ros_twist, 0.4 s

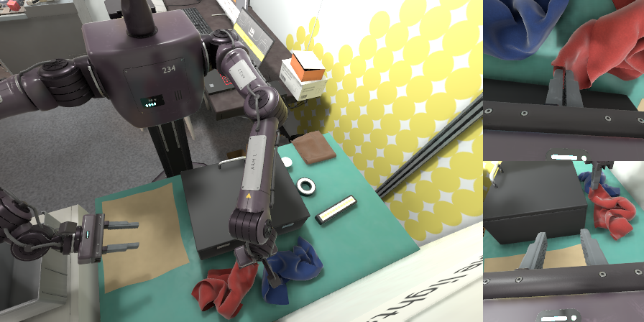R 446 -205 192, 19 89 -42, 98 -21 0, 46. L 623 79 79, -1 0 -100, -9 -100 0, 2. Base. Camera 743 -66 848, -50 30 -82, 44 90 6

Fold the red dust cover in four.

right_twist: {linear: {x: 0.000, y: 0.000, z: 0.000}, angular: {x: 0.00, y: 0.00, z: 0.00}}
right_gripper: {position: 0.046}
left_twist: {linear: {x: 0.009, y: -0.027, z: 0.140}, angular: {x: -0.02, y: -0.17, z: -0.29}}
left_gripper: {position: 0.001}
cmd_vel: {linear: {x: 0.000, y: 0.000}, angular: {z: 0.000}}
